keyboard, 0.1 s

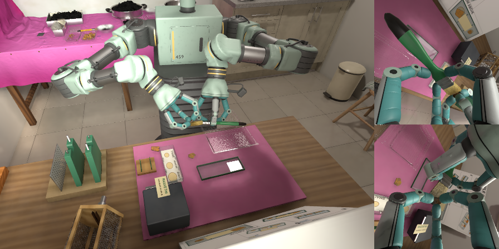R 19 488 548, 70 64 -30, 19 -59 -79, 14, tips 0 -15 132, 13 7 132, -13 7 132. L 85 502 554, -7 86 -50, -1 -51 -86, 30, tips 0 25 132, 18 -11 130, -21 -12 132. Base. Camera 688, 1 67 74, 100 -1 0

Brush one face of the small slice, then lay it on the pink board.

R> x14 L> d3 f3 s2 x15
